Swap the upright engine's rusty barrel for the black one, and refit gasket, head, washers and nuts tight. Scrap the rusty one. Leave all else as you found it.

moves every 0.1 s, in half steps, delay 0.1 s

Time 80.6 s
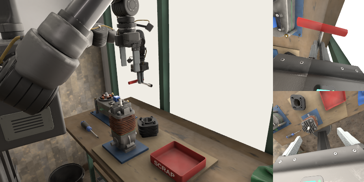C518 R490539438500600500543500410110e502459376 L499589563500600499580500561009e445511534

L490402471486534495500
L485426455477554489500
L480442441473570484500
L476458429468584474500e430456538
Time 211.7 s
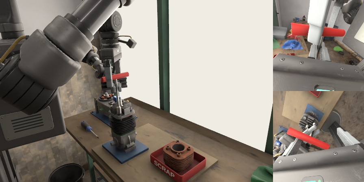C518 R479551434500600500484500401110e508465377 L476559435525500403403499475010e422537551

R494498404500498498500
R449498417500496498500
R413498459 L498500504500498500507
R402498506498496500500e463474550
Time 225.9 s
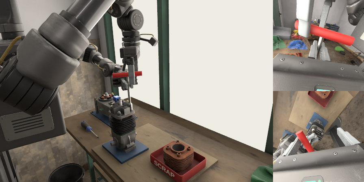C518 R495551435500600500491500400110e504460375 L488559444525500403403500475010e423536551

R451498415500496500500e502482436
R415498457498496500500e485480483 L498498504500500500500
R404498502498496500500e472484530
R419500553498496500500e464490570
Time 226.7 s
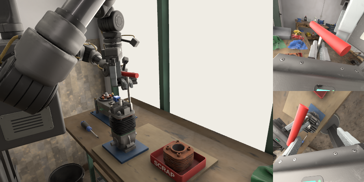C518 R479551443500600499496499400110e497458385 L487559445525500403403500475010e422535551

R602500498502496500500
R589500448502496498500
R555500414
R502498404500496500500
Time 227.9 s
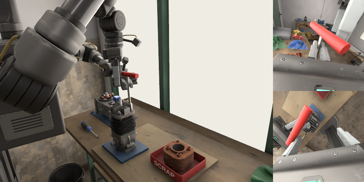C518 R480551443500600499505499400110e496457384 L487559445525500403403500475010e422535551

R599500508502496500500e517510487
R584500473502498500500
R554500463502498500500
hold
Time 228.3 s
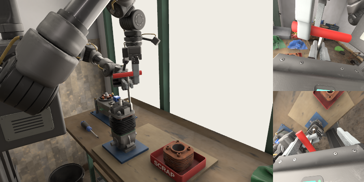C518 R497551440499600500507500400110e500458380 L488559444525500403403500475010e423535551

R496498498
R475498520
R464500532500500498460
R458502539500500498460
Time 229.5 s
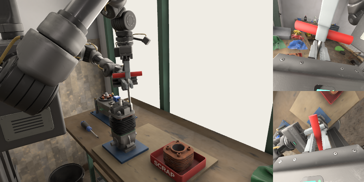C518 R486551450500600500508500400019e495459389 L487559444525500403403500475010e423535551

hold
hold
R500500498498546500500e502502502
R500500498498590500500
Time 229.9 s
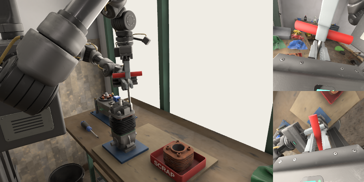C518 R486551450500600500498500400019e496459389 L487559444525500403403500475010e423535551

R500500498498614500500
R500500498500616500500e518516501
R500500498500616500500
R500500498500612500500
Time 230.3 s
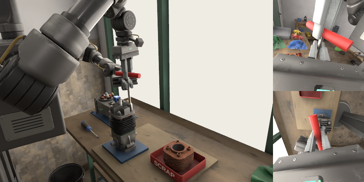C518 R486551450500600500434500425019e498462390 L487559444525500403403500475010e423535551

R500500498500590502500
R500500500500564502500
R500500500500536500500e502502500
hold
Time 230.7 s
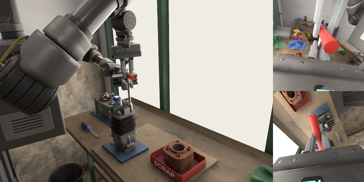C518 R486551449500600500404500471019e501465390 L488559444525500403403500475010e423535551

hold
hold
R500500500500532500500
R500500500500556500500
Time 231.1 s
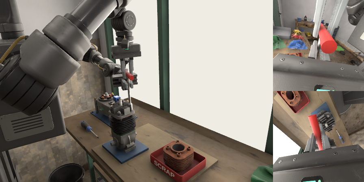C518 R486551449500600500403500477019e501465390 L488559444525500403403500475010e423535551

R500500502500548500500
hold
hold
hold
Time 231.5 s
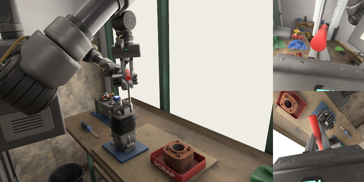C518 R486551449500600500400500495019e502466390 L488559444525500403403500475009e423535551

R500500502500494500500 L498500500500500500512
R500500502500482500500
R500500502500482500500
R498496500
R498484500
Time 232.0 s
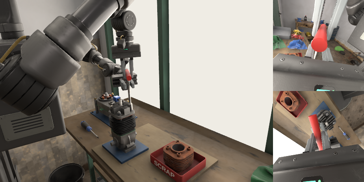C518 R486551450500600500401500487019e502465390 L487559444525500403403500475022e423535551

R500470498
R500454498e479470485
R498444500 L498498500
R498438500 L498492500
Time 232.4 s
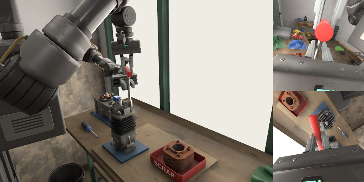C518 R486546449500600500401500487019e500462389 L487559444525500403403500475022e423535551

R494442500500494500500 L494488500
R476460503500468500500 L476488502
R454480507500438500500 L454490505e469490514
R434492508500418500500 L436494508e455490521
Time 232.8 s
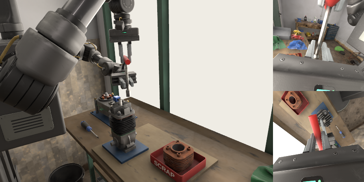C518 R485535450500600500402500478019e494456386 L486557444525500403403500475022e421534552

R426496509500412500500 L429496510e449492521
R428500509500410500500 L426500509e447496519
R436504508500414500500 L434504508
R462520502500436500500 L460512504
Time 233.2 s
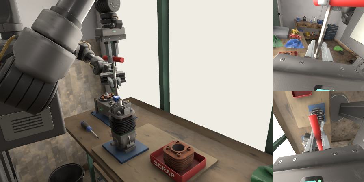C518 R469535452500600500438500422019e486452390 L470556446525500403403500475022e408533557

R486534501500462500500e499506512 L486516501
R500544500500474502500e509514511 L502512498
R504544500500478502500
R502538498500480500500
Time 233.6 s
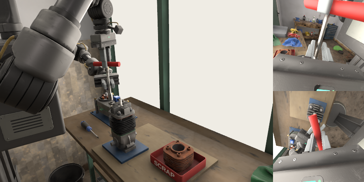C518 R466542452500600500463500407019e487455393 L467559447525500403403500475022e407534557

R498530498500484500500
R498516498500490500500
hold
hold
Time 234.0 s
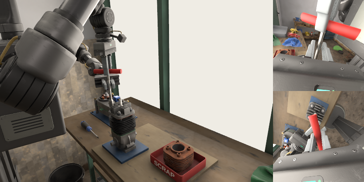C518 R466547452500600500472500404019e488456394 L467559447525500403403500475022e407534557

hold
R500498500 L500500500
hold
R498502500
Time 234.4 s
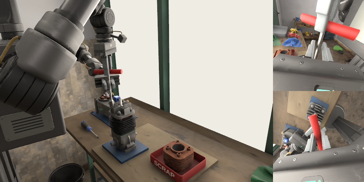C518 R466547452500600500472500404019e488456394 L467559447525500403403500475022e407534557

R498504500
R498508500
R500508500
R500506500
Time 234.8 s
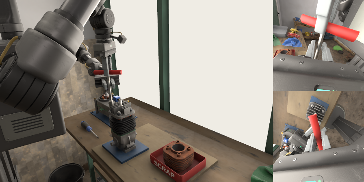C518 R466549452500600500472500404019e488457395 L467559447525500403403500475022e407534557

hold
hold
hold
R500502500
R500506500 L500500500500500500497
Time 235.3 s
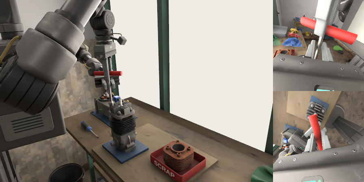C518 R466549452500600500472500404019e489457396 L467559447525500403403500475022e407534557

hold
hold
L500500498500500500497
hold
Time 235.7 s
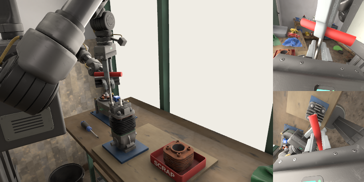C518 R466550452500600499472499404019e489458396 L467559447525500403403500475015e407534557

L498498498500500500497
R500498498502500500500
L500500500500500500497
hold
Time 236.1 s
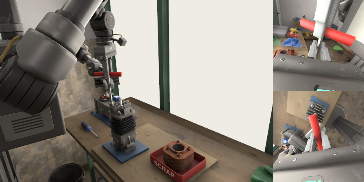C518 R466550452500600500472500404019e489458396 L467559447525500403403500475010e407534557

L500500500500500500497
hold
hold
R500500500500500498540
R500504500500500498540
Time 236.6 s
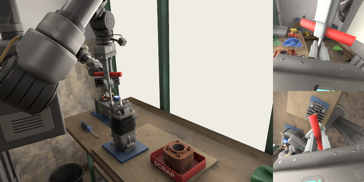C518 R466550452500600500472500404019e489458396 L467559447525500403403500475009e407534557

R500506498500500500540
R502506494500500500540
R507502488500500500540
R514500473500500500540
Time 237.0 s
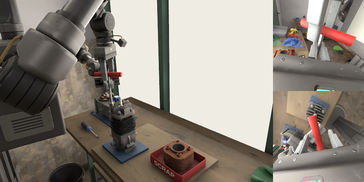C518 R466551452500600500472500404066e490458396 L467559447525500403403500475009e407534557

R521500459500500500537
R529500450
R529500446e525492450
R518498443e521490449
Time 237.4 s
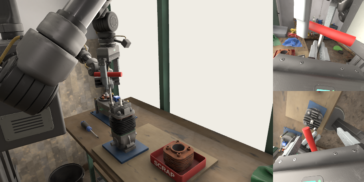C518 R472551442500600500472500404110e495458387 L467559447525500403403500475009e407534557

R502498438500498500500e517490451
R470500432500496500500e507488459
R438500434498496500500e490482475
R410498468498496500500
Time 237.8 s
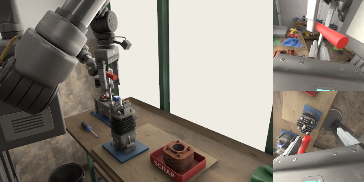C518 R467551429500600500474500404110e497455378 L467559446525500403403500475010e407534557

R403498512500494500500
R422498561 L500500504500500500507
R460500591500494502500
R514502595498494502500e476514558
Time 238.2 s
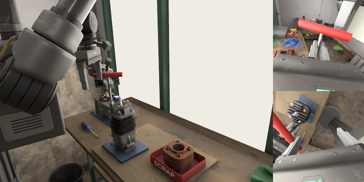C518 R452551438500600500476500403110e488454391 L467559447524500403403501476010e407534557

R561502576e496514530
R592500534502496500500
R599498488502496500500
R580498439502496500500
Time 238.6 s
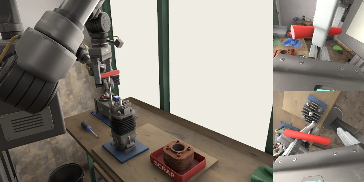C518 R467551446500600499480499402110e491456391 L467559447525500403403500475010e407534557

R544500409502496500500
R492500404502496498500e519482427
R447498419500496498500e493476456
R411498461e468478504
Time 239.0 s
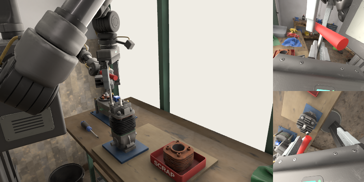C518 R471551430500600501482501402110e497455379 L467559446524501403403500476010e407534557

R404498510498496500500e455486545
R424500559498494500500e450496571
R457500589e457506579
R508500594500494502500e478516560
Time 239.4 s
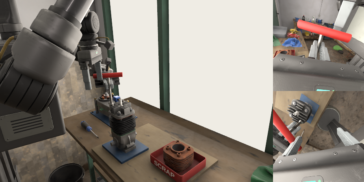C518 R454551437501600500485500401110e487452389 L467559447524500403403500476010e407534557

R553500579e500518534
R591500538502496502500e524514497
R602500492502496500500
R585500443502496498500
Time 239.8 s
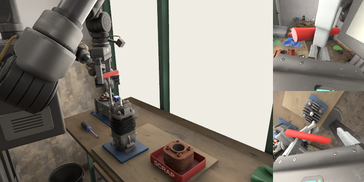C518 R468551446499600500489499401110e490455390 L467559447524500403403500476010e407534557

R549500413502496498500
R496498404500496500500
R451498417500496500500e499480450
R415498455e472478494
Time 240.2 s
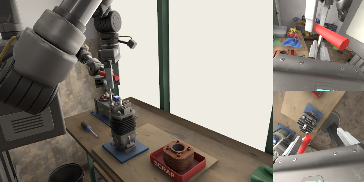C518 R472551431500600500491500400110e496454379 L467559446524500403403500476010e407534557

R404500502498496500500e456482539 L498500504
R419500553498494500500e450494571
R451500587e457506579
R504500596500496502500e476518564
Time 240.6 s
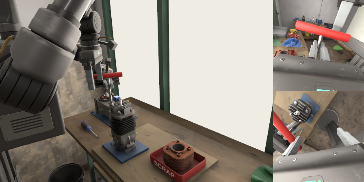C518 R456551433501600500494500400110e488451383 L467559447525500403403501475010e407534557

R549500583500494502500e497520540
R589500543e520516503
R602500500502496500500e536508470
R587500448502496500500
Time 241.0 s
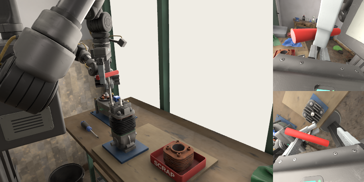C518 R469551447499600499498499400110e489454390 L467559447525500403403500475010e407534557

R553500415502496498500
R502498404500496498500
R454498413e503480446
R419498453500496500500e475478490
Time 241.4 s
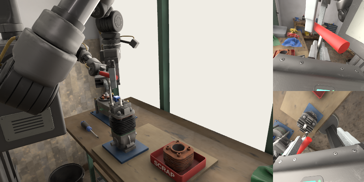C518 R472551429500600500500500400110e494452376 L467559446524500403403500476010e407534557

R404500498500496500500
R417500549498494500500
R447500583
R498500596500496502500e472514566
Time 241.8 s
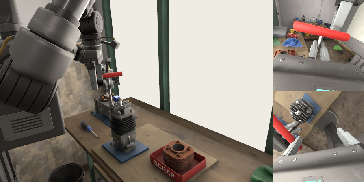C518 R457551436501600500503499400110e486450386 L467559447525500403403501475010e407534557

R546500587500494502500
R587500549
R603500508502496500500 L502500494500500500500
R587498475
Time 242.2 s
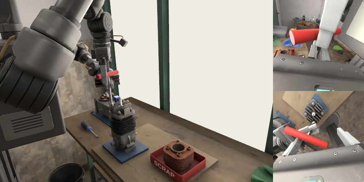C518 R467551447500600499506499400110e486453392 L467559447525500403403500475010e407534557

R554498463
hold
R498500498500500498500
R477500519e481496519
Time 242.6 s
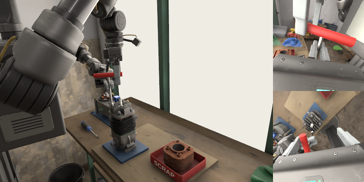C518 R477551442500600500507500400110e492454385 L467559446525500403403500475010e407534557

R466500532500500500460e474498532
R458500537500500500460
R458500537500500500460
R466500530500500500460
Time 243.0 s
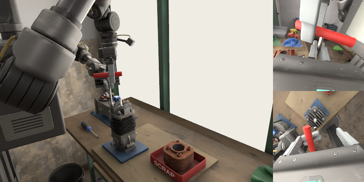C518 R469551449500600500507500400092e486454392 L467559447525500403403500475009e407534557

R477500519500500500460
R489500509500500500460
R496500502502500500460
R500500500502500500460
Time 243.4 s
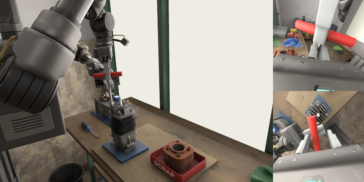C518 R466551452500600500507500400040e484454395 L467559447525500403403500475009e407534557

R500500498500500502460
hold
hold
hold
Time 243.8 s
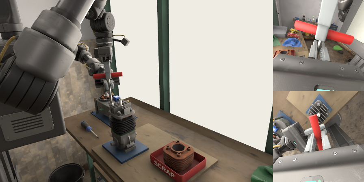C518 R466551452500600501507501400019e485454395 L467559446525500403403500475010e408534557

R500500496498544500500
R500500496498590500500e512510501
R500500498500614500500
R500500498500616500500
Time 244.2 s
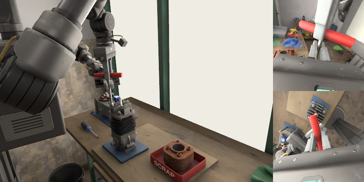C518 R466551452500600500459500409019e486456395 L467559447525500403403500475010e407534557

R500500498500618502500e518514505
R500500498500614502500
R500500498500590502500
R500500500500564500500
